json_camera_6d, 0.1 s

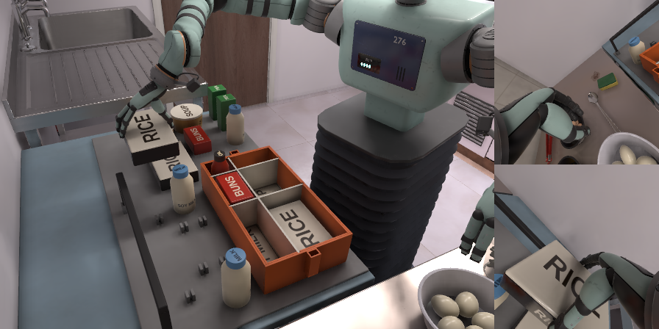R -232 -79 881, -5 82 57, -91 21 -37, 81, tips 12 -18 99, 18 95 101, 3 95 102. L 316 110 529, -1 81 59, 71 -41 58, 19, tips 13 -23 105, 18 -55 105, 3 -55 105. Base. Camera 649, 0 -81 -59
{"right": {"position": [-0.232, -0.079, 0.881], "rotation": [0.423, 0.531, -0.734, -0.905, 0.205, -0.373], "gripper": 0.081, "thumb": [0.012, -0.018, 0.099], "index": [0.018, 0.095, 0.101], "middle": [0.003, 0.095, 0.102]}, "left": {"position": [0.316, 0.110, 0.529], "rotation": [-0.708, -0.417, 0.570, 0.706, -0.411, 0.576], "gripper": 0.019, "thumb": [0.013, -0.023, 0.105], "index": [0.018, -0.055, 0.105], "middle": [0.003, -0.055, 0.105]}, "base": [0.000, 0.000, 0.000]}

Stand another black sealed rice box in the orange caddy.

{"right": {"position": [-0.190, -0.068, 0.864], "rotation": [0.424, 0.531, -0.733, -0.904, 0.210, -0.372], "gripper": 0.081, "thumb": [0.012, 0.008, 0.106], "index": [0.017, 0.075, 0.106], "middle": [0.004, 0.085, 0.104]}, "left": {"position": [0.317, 0.110, 0.529], "rotation": [-0.708, -0.418, 0.569, 0.706, -0.411, 0.577], "gripper": 0.019, "thumb": [0.013, -0.024, 0.105], "index": [0.018, -0.055, 0.105], "middle": [0.003, -0.056, 0.105]}, "base": [0.000, 0.000, 0.000]}
